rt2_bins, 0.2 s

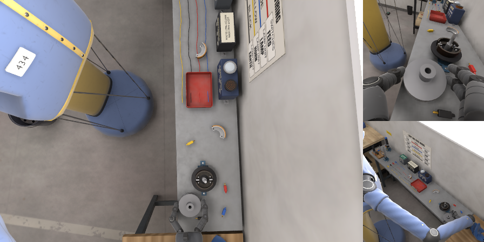R 707 -380 36, -26 75 -60, 91 40 12, 97, tips 0 -54 177, 15 68 178, -15 63 179. Base. Camera 577 -102 1009, -3 8 -100, 94 33 0

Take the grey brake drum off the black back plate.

0 128 128 124 128 128 128 117 128 128 128 128 128 128 128 128 128 128 128 128
